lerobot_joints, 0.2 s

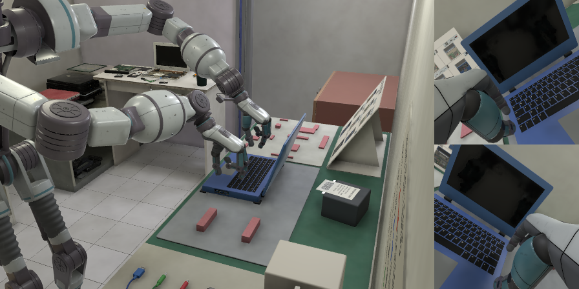R joints 85 -8 -96 79 -144 76 -97, 625 374 91, -1 1 -100, 98 22 0, 38, tips 22 18 154, 22 97 155, 8 54 93. L joints 39 89 -52 102 54 -32 45, 577 630 89, 1 0 -100, -98 -19 -1, 5, tips 22 -39 154, 24 -76 155, 8 -54 93. Torso joints 538. Base. Camera 1300 -664 754, -52 75 -41, 82 57 -1
{"right_j1.pos": 84.9, "right_j2.pos": -7.9, "right_j3.pos": -96.0, "right_j4.pos": 78.7, "right_j5.pos": -144.4, "right_j6.pos": 75.8, "right_j7.pos": -96.9, "right_grip.pos": 32, "right_thumb_x.pos": 21.8, "right_thumb_y.pos": 17.8, "right_thumb_z.pos": 153.7, "right_index_x.pos": 21.6, "right_index_y.pos": 97.4, "right_index_z.pos": 154.6, "right_middle_x.pos": 8.5, "right_middle_y.pos": 54.2, "right_middle_z.pos": 92.9, "left_j1.pos": 38.9, "left_j2.pos": 89.1, "left_j3.pos": -52.0, "left_j4.pos": 101.9, "left_j5.pos": 54.4, "left_j6.pos": -32.5, "left_j7.pos": 45.4, "left_grip.pos": 4, "left_thumb_x.pos": 21.7, "left_thumb_y.pos": -39.3, "left_thumb_z.pos": 153.7, "left_index_x.pos": 23.9, "left_index_y.pos": -75.7, "left_index_z.pos": 154.8, "left_middle_x.pos": 8.5, "left_middle_y.pos": -54.1, "left_middle_z.pos": 92.7, "t1.pos": 538.3, "forward.pos": 0.0, "left.pos": 0.0, "turn_left.pos": 0.0}

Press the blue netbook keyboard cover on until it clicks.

{"right_j1.pos": 86.1, "right_j2.pos": -6.1, "right_j3.pos": -94.7, "right_j4.pos": 83.2, "right_j5.pos": -143.2, "right_j6.pos": 79.2, "right_j7.pos": -96.9, "right_grip.pos": 40, "right_thumb_x.pos": 21.8, "right_thumb_y.pos": 9.8, "right_thumb_z.pos": 152.7, "right_index_x.pos": 21.6, "right_index_y.pos": 106.4, "right_index_z.pos": 154.6, "right_middle_x.pos": 8.5, "right_middle_y.pos": 54.2, "right_middle_z.pos": 92.6, "left_j1.pos": 38.6, "left_j2.pos": 93.1, "left_j3.pos": -52.1, "left_j4.pos": 104.3, "left_j5.pos": 57.4, "left_j6.pos": -31.3, "left_j7.pos": 44.7, "left_grip.pos": 12, "left_thumb_x.pos": 21.7, "left_thumb_y.pos": -32.2, "left_thumb_z.pos": 152.7, "left_index_x.pos": 22.9, "left_index_y.pos": -83.7, "left_index_z.pos": 154.8, "left_middle_x.pos": 8.5, "left_middle_y.pos": -54.1, "left_middle_z.pos": 91.9, "t1.pos": 538.4, "forward.pos": -0.3, "left.pos": -0.1, "turn_left.pos": 0.0}
